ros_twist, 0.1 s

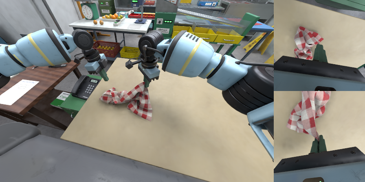R 548 43 97, 0 0 -100, 79 62 0, 2. L 548 274 92, -1 -22 -97, 100 -2 0, 0. Base. Camera 209 17 444, 63 14 -77, 22 -98 0

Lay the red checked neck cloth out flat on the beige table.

right_twist: {linear: {x: 0.001, y: -0.006, z: 0.008}, angular: {x: 0.00, y: 0.01, z: -0.04}}
right_gripper: {position: 0.002}
left_twist: {linear: {x: 0.003, y: -0.003, z: 0.005}, angular: {x: 0.00, y: 0.00, z: 0.00}}
left_gripper: {position: 0.004}
cmd_vel: {linear: {x: 0.000, y: 0.000}, angular: {z: 0.00}}
